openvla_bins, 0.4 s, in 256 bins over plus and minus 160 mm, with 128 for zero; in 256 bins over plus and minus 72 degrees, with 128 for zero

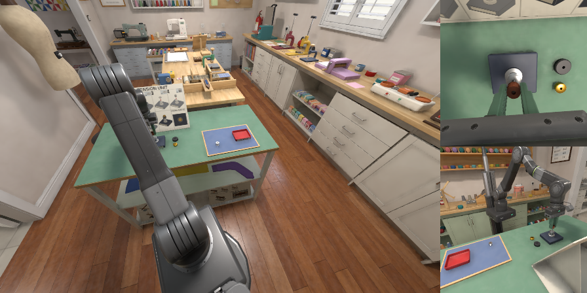R -411 -83 886, 0 70 72, 96 -20 20, 21. Base. Camera 675, 0 -70 -72

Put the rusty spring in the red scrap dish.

161 106 111 128 133 133 40 128 128 128
